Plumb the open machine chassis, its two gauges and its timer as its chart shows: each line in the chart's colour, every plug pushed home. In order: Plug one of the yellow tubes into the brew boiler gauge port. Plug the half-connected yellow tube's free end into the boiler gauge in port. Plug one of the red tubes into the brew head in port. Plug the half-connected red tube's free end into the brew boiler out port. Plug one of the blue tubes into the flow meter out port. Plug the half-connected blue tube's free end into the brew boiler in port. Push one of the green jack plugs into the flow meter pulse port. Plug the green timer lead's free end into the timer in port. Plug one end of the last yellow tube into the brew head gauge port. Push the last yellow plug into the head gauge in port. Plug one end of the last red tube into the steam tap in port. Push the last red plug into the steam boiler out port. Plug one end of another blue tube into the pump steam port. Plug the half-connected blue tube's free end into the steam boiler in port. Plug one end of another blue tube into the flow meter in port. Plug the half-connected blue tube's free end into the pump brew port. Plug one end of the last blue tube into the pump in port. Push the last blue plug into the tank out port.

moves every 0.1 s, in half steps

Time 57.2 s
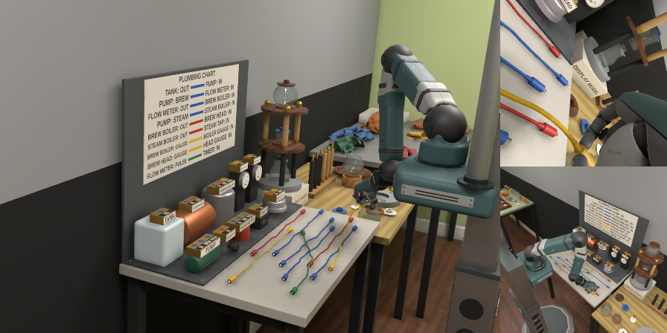C516 R613678760519593530442486580003t518534606i519558608m506546562e619545736

R484458492502536546500
R483458494501536548500
R483458494502534550500m500499501
R481458493502532550500t501512493i503488492
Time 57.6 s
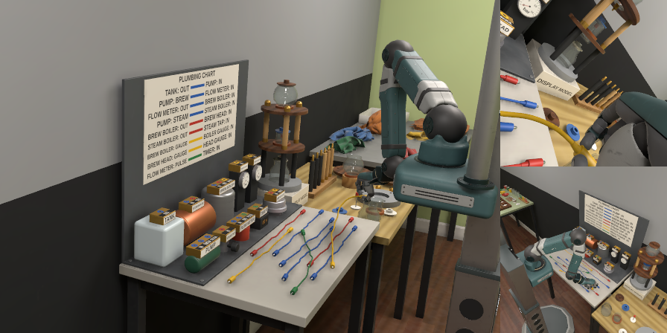C516 R609669758493595530472470591003t518534606i518558608m506545562e619541734

R478460491500530551500t501510495i502490494
R472460489499526553500t501512494i502488493
R464462488499524553500t502513493i500486491
R453462484498520555500t502515492i501484489
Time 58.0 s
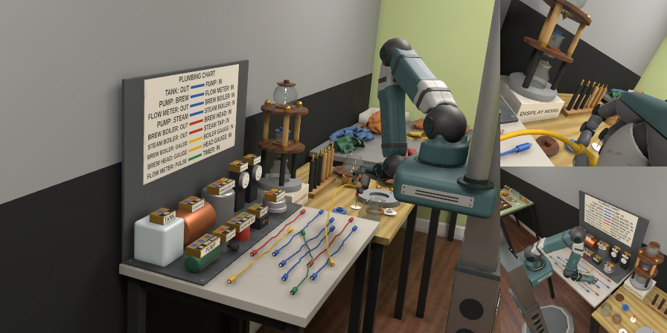C516 R601660756464587533502465594001t517535606i521558608m506545563e617539732

R441464480496514556500t503517491i500483488
R428466475493508557500t503519489i502481486
R415468470491502557500
R407474464492494550500
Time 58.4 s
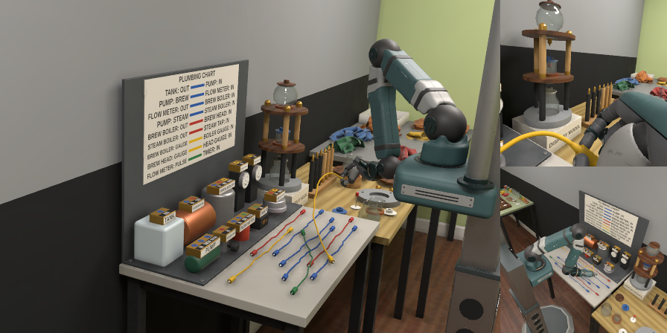C516 R585653751434569531518475595001t517536605i519558608m506545563e607540729

R402480460490488543500
R398486459489484534500
R398490459489482530500t503517491i503483487
R395494460490480526500i504482487
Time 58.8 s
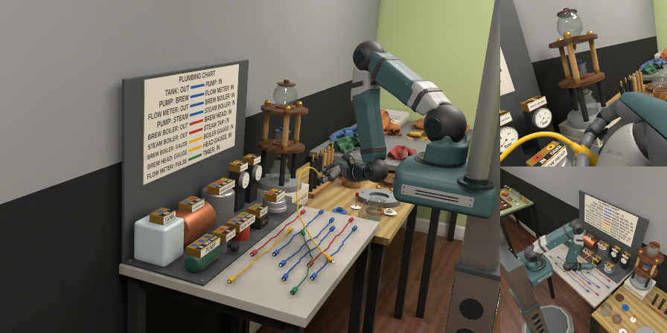C516 R563649742417552519513486598001t517536606i519558608m506545563e594542722

R395496462490480522500
R394496464488482519500
R394494464488482519500t503518490i504481486
R393494466488484519500
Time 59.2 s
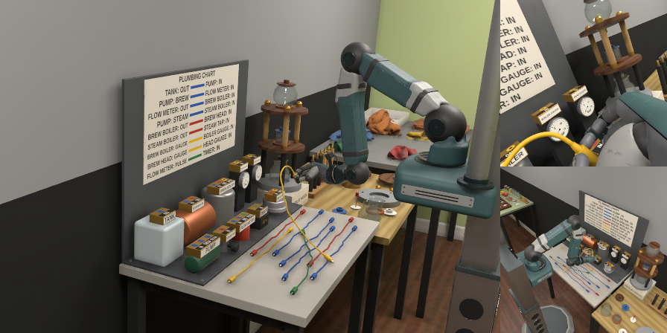C516 R541648735409541503501494600001t517536606i519558608m506545563e583543713

R394496470487484517500
R399498485488488515500
R404498500492492510500
R411500520495494507500
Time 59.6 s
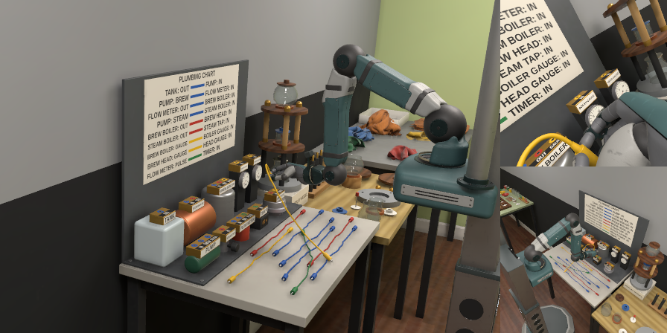C516 R520647732405532493493501600001t517536606i519558608m506545563e576545705

R415500532
R418502541
R420500547500498500500
R421502549
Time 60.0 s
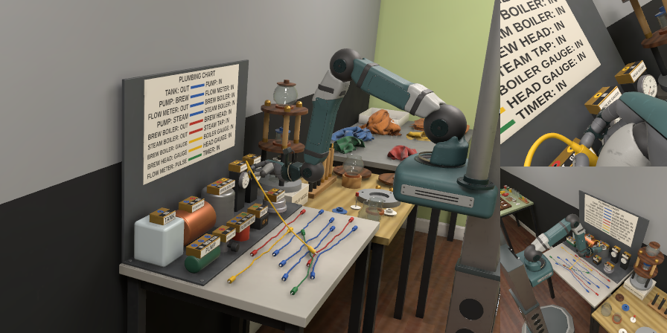C516 R503647741405530492492502600001t517536606i519558608m506545563e574548705

R423502550
R428502548
R434500543
R448502536
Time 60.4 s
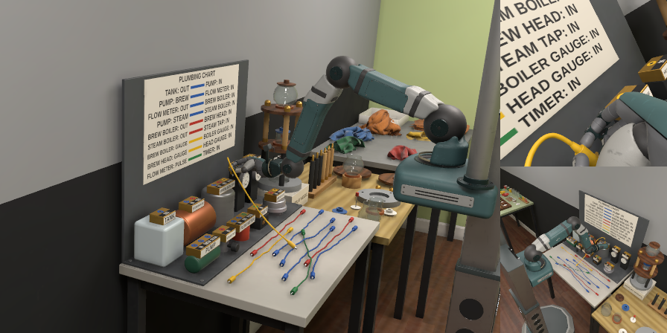C516 R487648749405530491491502600001t517536606i519558608m506545563e572554705

R461504528501500498500
R476510519
R487512512t504516492i504482486
R495510507t503512495i502485489m500501499
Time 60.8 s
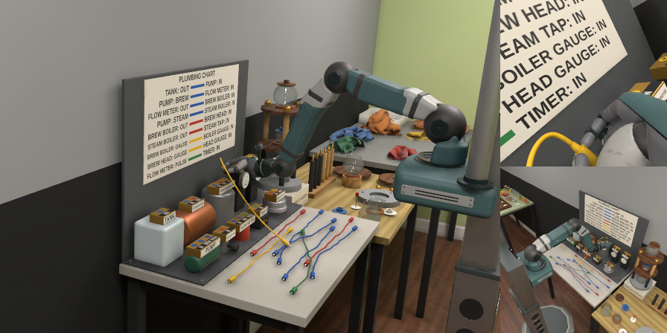C516 R483650752405531491491502600001t518535606i519558608m506545563e571558706

Rt502508497i502489492m500501498
Rt502507498i502490493m500501499
hold
Rm500500501
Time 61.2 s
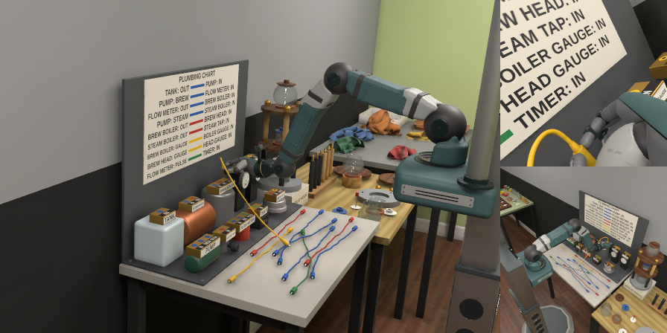C516 R483650753405531491491502600003t519534607i520557608m506546562e571559706

hold
hold
hold
hold
